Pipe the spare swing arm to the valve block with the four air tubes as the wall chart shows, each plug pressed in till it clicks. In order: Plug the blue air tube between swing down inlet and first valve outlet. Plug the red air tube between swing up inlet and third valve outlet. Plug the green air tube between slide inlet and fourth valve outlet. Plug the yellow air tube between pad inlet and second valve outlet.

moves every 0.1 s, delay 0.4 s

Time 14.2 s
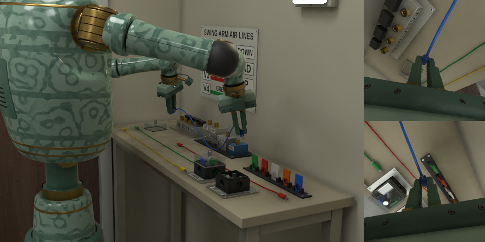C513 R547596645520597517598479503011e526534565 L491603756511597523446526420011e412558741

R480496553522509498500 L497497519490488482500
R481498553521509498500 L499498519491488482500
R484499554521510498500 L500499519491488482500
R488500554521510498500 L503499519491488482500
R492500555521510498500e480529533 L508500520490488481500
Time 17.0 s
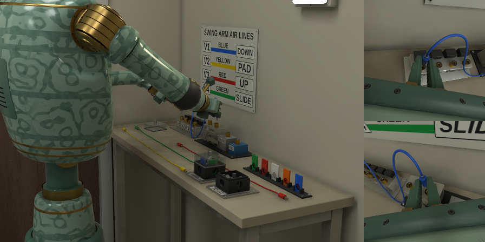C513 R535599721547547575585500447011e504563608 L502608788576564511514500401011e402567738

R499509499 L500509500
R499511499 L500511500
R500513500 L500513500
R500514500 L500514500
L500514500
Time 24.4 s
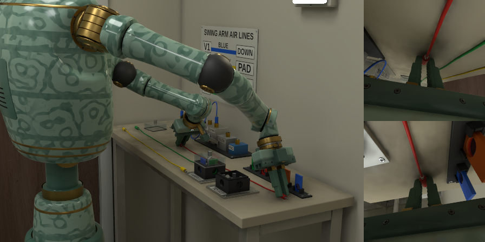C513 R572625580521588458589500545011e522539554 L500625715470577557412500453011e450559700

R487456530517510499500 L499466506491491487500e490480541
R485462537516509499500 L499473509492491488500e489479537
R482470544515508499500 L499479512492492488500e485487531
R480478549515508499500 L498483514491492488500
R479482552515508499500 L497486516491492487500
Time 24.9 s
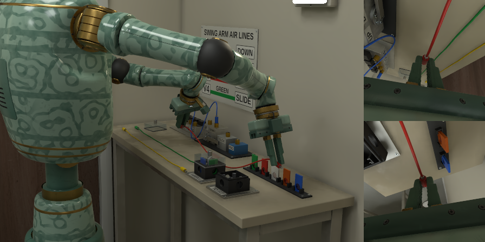C513 R568602591520595477594488531011e520528544 L501606717481588544419512443011e443556718

R479486552515508499500e506497513 L497490518492492488500
R479489553515508499500e507498517 L497493519493493488500
R479492552515508498500 L497494518493493488500
R479493553515508498500 L496495518492493487500
R478494553515507498500 L496496519492492488500
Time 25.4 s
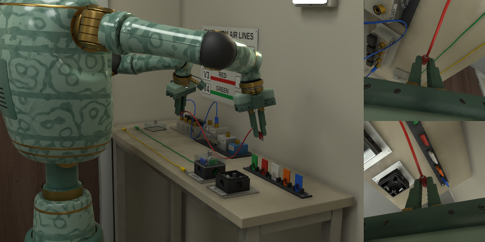C513 R557590616521598501597479513011e522525548 L500598724497596528432519429011e433553732

R478495553515507499500 L497496519492492488500
R479495553514508499500 L497496519493493488500
R480494553514508498500 L497496519493493487500
R479494553515507498500 L497497518493493487500
R479494552515507498500 L498497518492493488500
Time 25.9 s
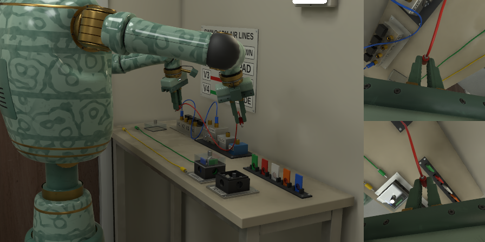C513 R546587644525594523597476492011e526528559 L498595734516597516447522418011e420555740

R479494552515508498500 L498497518492493488500
R480495552514508497500 L498497518493493488500
R480494553514507497500 L499498518493493488500
R480493553515507498500 L499498517493493488500
R481493553515507498500e488514540 L500498517493493488500
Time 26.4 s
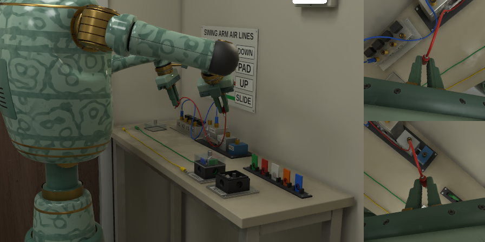C513 R535584672532585542594478473011e526534577 L497594744536593506463520409011e407558743

R483494552514508498500e485513542 L501498517493493488500
R485494553514508497500e481513542 L504498519493492488500
R489495554515508497500e477514541 L507499520492492487500
R498496554517508497500e475513539 L514500522492492486500
R507500551517508497500e474512536 L521501524492492486500
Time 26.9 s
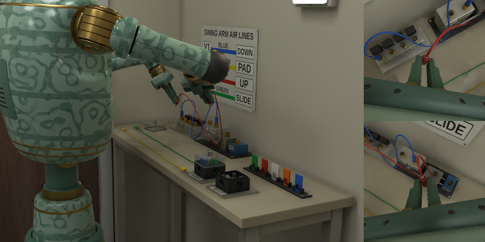C513 R526581698540572556589484457011e523541594 L497593753553585501478515404011e398560744

R515512541515508497500e475512529 L525510522493492487500
R518525529512506498500e477513521 L524519518494493490500
R513535516507503498500e480514514 L516525511497496494500
R507537506e484513509 L508526505
R503531501e488510505 L503522502
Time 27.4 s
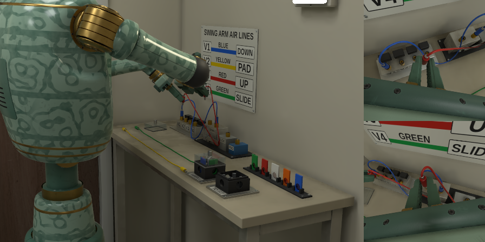C513 R525581728553552567579497439011e508548619 L506595765573568498495503400011e398565740

R502522499 L501515500
R502512498 L500508499
hold
hold
L500499499
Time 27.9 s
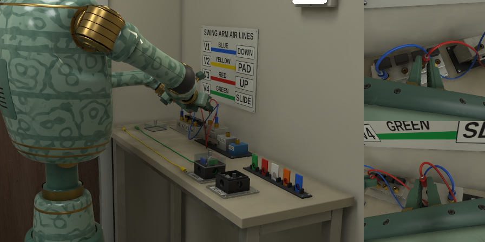C513 R529597733555547569578500437011e500553624 L510607769577564499498501400011e404568736

hold
hold
L500499499
R499499500 L501498499
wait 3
R500503499 L500504500
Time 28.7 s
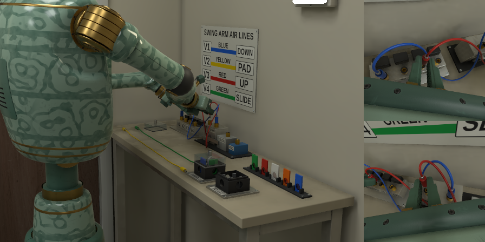C513 R529598732556547568578500437011e499554624 L510608768576564499498501400011e404569735

R499507499 L500508500
R499509499 L500509500
R500508499 L499508500
R500508499 L499509499
R500511500 L500512500
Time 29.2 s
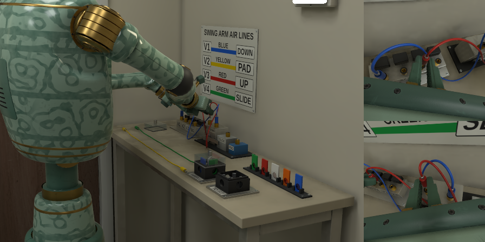C513 R529600732555547568578500437011e499555624 L511609768576564499498501400011e405569735

R500513500 L500514500
R500514500 L500514500
R500513500 L500514500
R500508500 L500510500499500502500
R500504500 L500504500
